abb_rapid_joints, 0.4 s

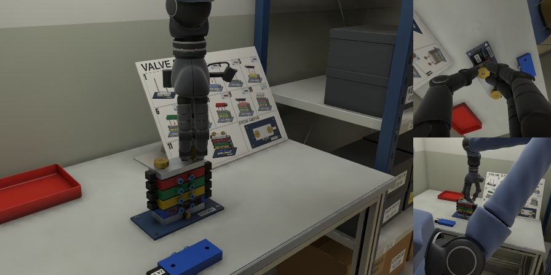R joints 149 32 -129 117 -67 41 28, 632 -179 138, 0 0 -100, -75 66 0, 14, tips 0 -19 176, 15 17 178, -15 18 178. Torso joints 413. Base. Camera 152 331 427, 61 -71 -36, -76 -65 0
MoveAbsJ [149.1,32.2,-128.5,117.2,-66.6,41.4,28.0], vmax, fine, tool0;
g_MoveTo 14.2;
Set_thumb [0.0,-19.2,175.9];
Set_index [15.2,17.3,178.0];
Set_middle [-15.2,17.7,177.6];
Set_torso [412.7];
Set_base [0.0,0.0,0.0];

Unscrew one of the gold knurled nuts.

MoveAbsJ [151.6,30.4,-132.3,117.5,-62.2,42.4,-16.6], vmax, fine, tool0;
g_MoveTo 0.1;
Set_thumb [0.0,-3.0,169.0];
Set_index [15.2,4.2,173.4];
Set_middle [-15.2,6.3,173.1];
Set_base [0.0,-0.1,0.0];
